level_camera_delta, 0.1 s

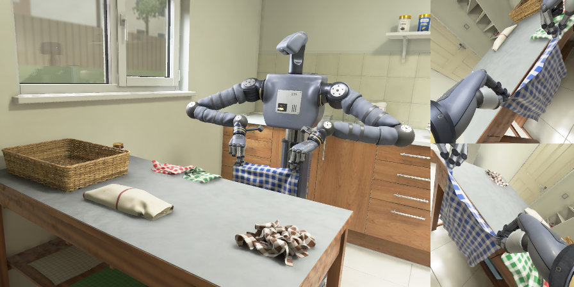R 130 392 1456, -3 98 -21, -13 -21 -97, 0, tips 16 42 124, 25 52 126, 7 53 127, -10 43 56, -22 42 51. L 344 371 1309, -18 98 -10, 86 21 46, 0, tips 13 -44 124, 24 -47 125, 6 -51 126, -10 -43 56, -22 -42 51. Base. Camera 463, 1 21 98, 100 -4 0

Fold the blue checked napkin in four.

R500506500500500500500t504537479i492477489m497479486r500500500l501499500 L500505500500500500500t508464479i493518490m499520488r499500500l500500500 B500500500
